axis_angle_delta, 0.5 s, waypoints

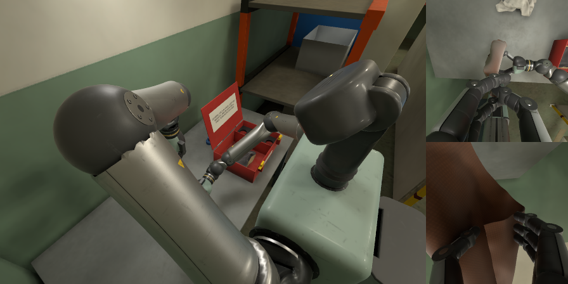R 454 31 201, -4 99 -13, -100 -4 0, 59, tips 0 -40 144, 23 38 146, 0 37 147, -23 38 146. L 480 31 473, 0 1 -100, -1 -100 -1, 0, tips 0 -1 141, 23 13 139, 0 -14 149, -23 13 140. Base. Camera 102 329 1016, 43 -59 -69, -82 -58 -1

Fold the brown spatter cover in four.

right position: 0.0 0.0 0.0; gripper: 6.0; thumb: 0.0 0.0 0.0; index: 0.0 0.0 0.0; ring: 0.0 0.0 0.0
left position: 0.0 0.0 0.0; thumb: 0.0 -1.5 -1.1; index: 0.0 0.0 0.0; middle: 0.0 2.3 -1.0; ring: 0.0 0.0 0.0
base: 0.0 0.0 0.0
